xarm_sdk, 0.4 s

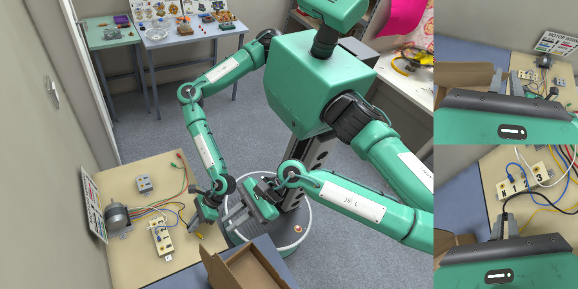R 608 189 92, 66 15 -74, -11 -95 -29, 10. L 558 342 382, 77 0 -64, 1 -100 1, 17. Base. Camera 750 586 1034, -32 -58 -75, -90 43 5
right.set_servo_cartesian([607.6, 188.9, 91.5, -158.7, -37.5, -19.8])
right.set_gripper_position(77)
left.set_servo_cartesian([557.7, 341.6, 382.0, 179.3, -50.4, 1.2])
left.set_gripper_position(131)
base.move(0.0, 0.0, 0.0)

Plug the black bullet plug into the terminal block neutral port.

right.set_servo_cartesian([632.9, 184.7, 87.4, -170.3, -46.7, -0.3])
right.set_gripper_position(0)
left.set_servo_cartesian([557.7, 341.8, 382.0, 179.4, -50.4, 1.1])
base.move(0.1, 0.0, 0.0)
